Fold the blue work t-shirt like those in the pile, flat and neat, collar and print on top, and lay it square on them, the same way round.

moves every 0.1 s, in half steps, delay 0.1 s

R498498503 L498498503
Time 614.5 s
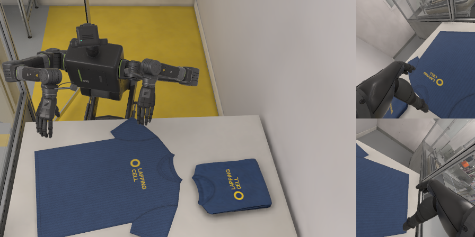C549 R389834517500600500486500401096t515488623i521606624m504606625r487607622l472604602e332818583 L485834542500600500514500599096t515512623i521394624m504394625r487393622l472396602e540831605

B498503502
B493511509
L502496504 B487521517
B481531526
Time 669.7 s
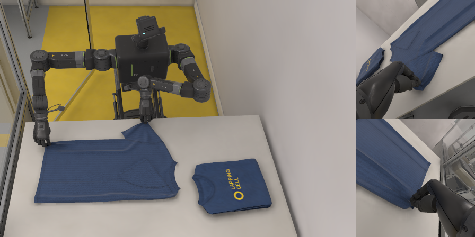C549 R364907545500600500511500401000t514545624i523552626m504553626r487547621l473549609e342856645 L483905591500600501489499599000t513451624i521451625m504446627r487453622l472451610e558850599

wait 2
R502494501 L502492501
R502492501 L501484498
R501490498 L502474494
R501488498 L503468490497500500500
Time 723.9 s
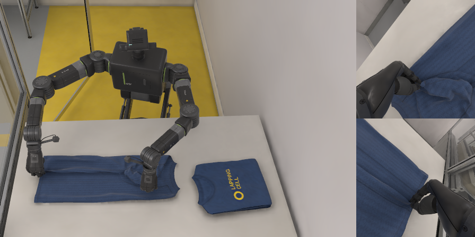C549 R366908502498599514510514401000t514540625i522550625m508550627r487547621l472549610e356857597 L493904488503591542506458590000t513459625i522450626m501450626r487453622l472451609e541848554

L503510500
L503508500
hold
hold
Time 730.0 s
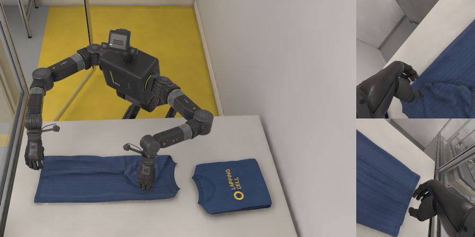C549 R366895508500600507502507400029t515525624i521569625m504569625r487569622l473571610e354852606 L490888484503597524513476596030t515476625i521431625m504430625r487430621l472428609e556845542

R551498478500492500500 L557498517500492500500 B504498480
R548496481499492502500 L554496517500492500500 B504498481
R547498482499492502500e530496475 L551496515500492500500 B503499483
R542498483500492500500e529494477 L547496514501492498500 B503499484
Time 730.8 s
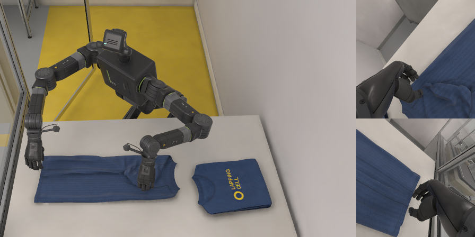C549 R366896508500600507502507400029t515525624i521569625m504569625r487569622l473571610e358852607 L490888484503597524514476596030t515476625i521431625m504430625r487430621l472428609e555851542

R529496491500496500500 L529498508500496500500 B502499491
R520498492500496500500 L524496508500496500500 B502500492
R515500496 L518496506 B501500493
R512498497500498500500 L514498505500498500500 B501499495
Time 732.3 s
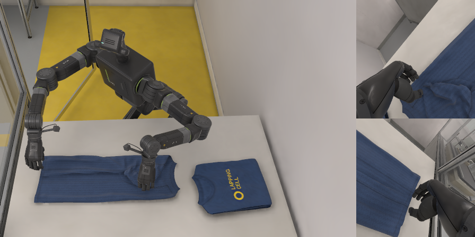C549 R367896508500600507502507400029t515525624i521569625m504569625r487569622l473571610e359852606 L490888484503597524514475596030t515476625i521431625m504430625r487430621l472428609e554854542

R499498509m500502500 L464496499497506500500t500498500m500501500
R497498510 L454496499496506502500t500496499i500501500
R498498513497500500500 L441496497496508502500t501491498i500504499m500502499
R499498514 L432498495494512501500t500499500i500499500m499500500
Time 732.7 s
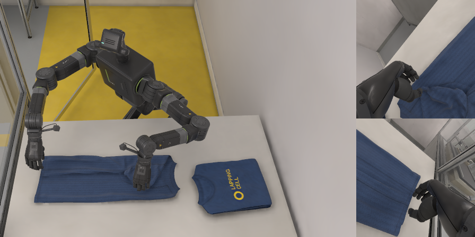C549 R366896508500600507502507400034t515522624i521571625m504571625r487572622l473574610e358852607 L484888483503597523517477596026t515473624i521432625m504432625r488432621l472430609e551852539

R498498516 L419498493493514503500t499504501i500499501m500500501
R498500516498502499500 L409498493493514503500i500499501m500500501
R499500519496502499500 L400498492492516504500
R499500519 L394498493492516504500t500501500
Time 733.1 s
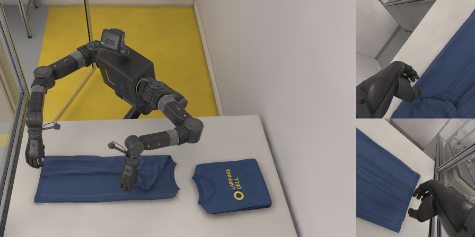C549 R366896511500600505501505400034t515522624i521571625m504571625r487572622l473574610e355852610 L469888481504598519526481595025t515473624i521432626m504432626r487432621l472430609e542849532

R498500520497500500500 L393498491492516504500e428478463
R499502519497500500500 L394498493492518504500
R500502517 L397498492492518504500
R498502516497500500500 L396500494490518503500
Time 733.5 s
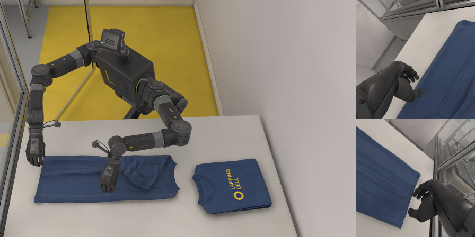C549 R366897514500600503501503400034t515522624i521571625m504571625r487572622l473574610e351853614 L447889479504599514537486592026t515473624i521433625m504433626r488432621l472430609e528845525

R498502516 L396500494490518503500
R497502518497500500500 L396500494491518506500
R498502516 L397500492491516506500e416496483
R499504514497502500500 L399502493492516504500e417494489
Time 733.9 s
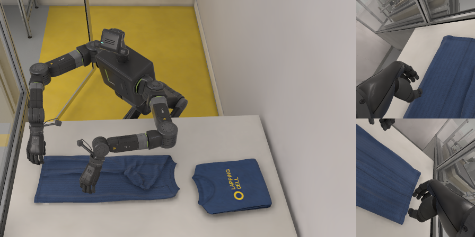C549 R365898517500600501501501400034t515522624i521571625m504571625r487572622l473574610e348853617 L426889477503600508549491587026t515473624i521433625m504433626r487432621l472430609e512844520

R499504514498502499500 L400502494490516503500e414496492
R498506516 L400502494490518503500
R499506514 L401504493492516504500
R498508513 L401506493495514504500
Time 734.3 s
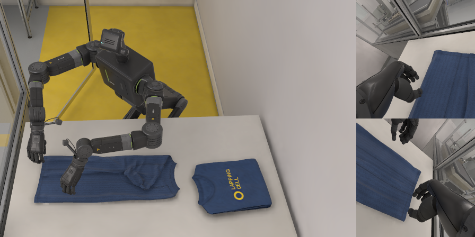C549 R365899519500600500500500400034t515522624i521571625m504571625r487572622l473574610e346854620 L406890475502600502559497581026t515473624i521433625m504433626r488432621l472430609e495843518

R499508512 L410514494496510502500
R499508512 L416520496497508500500
R500508510 L426526496499506502500
R500508510 L434528496499506502500
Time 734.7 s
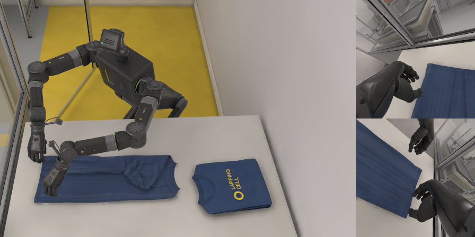C549 R365901521500600500500500400034t515522624i521571625m504571625r487572622l473574610e344855622 L387893473501600500565499576026t515473624i521433625m504433626r488432621l472430609e478846520

R501506508 L444530496
R500504507 L450526498499504502500
R500502507 L457522498499504502500
R500502507 L466518500
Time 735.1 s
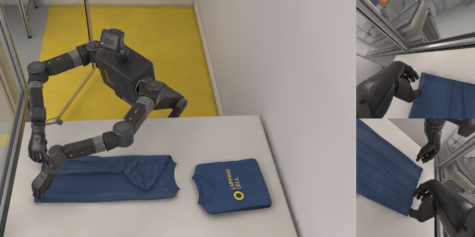C549 R365903522500600500500500400034t515522624i521571625m504571625r487572622l473574610e344856623 L375900472500600500568500574026t515473624i521433625m504433626r488432621l472430609e463851524

R501502506 L473512500498502499500
L480508500
L489504502499502502500
hold
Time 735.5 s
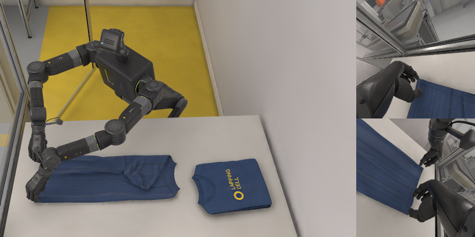C549 R364904523500600500500500400034t515522624i521571625m504571625r487572622l473574610e343857623 L369903471501600500569499572026t515473624i521433625m504433626r488432621l472430609e454854528

R502498501
hold
hold
hold
hold
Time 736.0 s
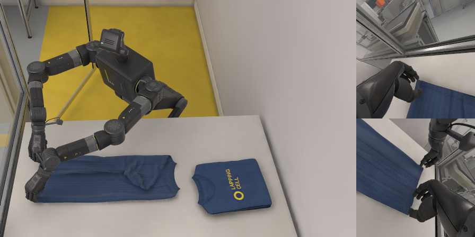C549 R364904523500600500500500400034t515522624i521571625m504571625r487572622l473574610e343857623 L368903471500600500569500572026t515473624i521433625m504433626r488432621l472430609e454854528

R500498503 L502496504
hold
hold
R500498503 L502498504
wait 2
R500502503 L503504502
R502512501 L505514504
R504522501 L505522504
R504524501 L506524502
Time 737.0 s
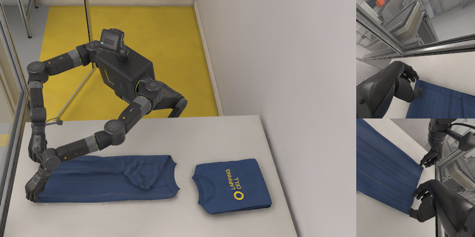C549 R364905523500600500500500400034t515522624i521571625m504571625r487572622l473574610e343858624 L368905472500600500569500572026t515473624i521433625m504433626r488432621l472430609e455855528

R504520501 L503520502501500498500
R503514502497498500500 L503516502
R503510502 L502510504
R500508503500500500500 L503508502
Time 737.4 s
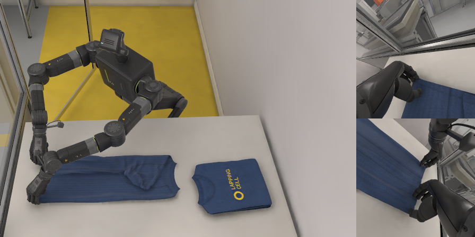C549 R365909523500600500500500400034t515522624i521571625m504571625r487572622l473574610e343860623 L369909471500600501569499572026t515473624i521433625m504433626r488432621l472430609e454857528

R502506501 L502504504
R500506503 L502504504
R500506503 L502506504
L503506502
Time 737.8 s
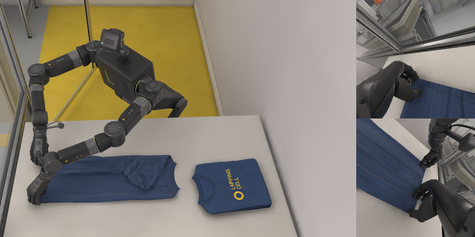C549 R365911523500600500500500400034t515522624i521571625m504571625r487572622l473574610e343861623 L369911471500600500569499572025t515473624i521433625m504433626r488432621l472430609e454858528

L502506504
Lt500501501
L500506503
Rm499500501 Lt500502501
hold
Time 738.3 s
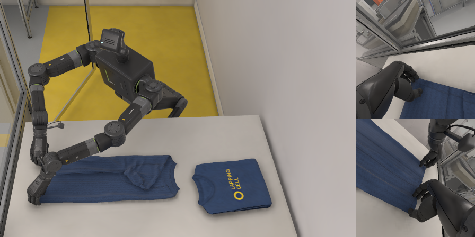C549 R365911523500600499500499400034t515522624i521571625m504571625r487572622l473574610e343861623 L369911471500600500569500572025t515473624i521433625m504433625r488432621l472430609e454858528

Rt500503500i500498500m500498501r500497500l500498500 Lt500497500i500503500m500503500r500502500l501503500
R500504500t500505500i500496500m500496500r500495500l500496500 L504506505t500495500i500505500m500505500r500505500l501505500
R500506497t500505500i500496500m500495500r500495500 L507506507t500494500i500505500m500505500l500505500
R501506496t500504500i500496500m500496500r500495500l500495500 L508506506t501494500i500505500m500506500r500505500l500505500
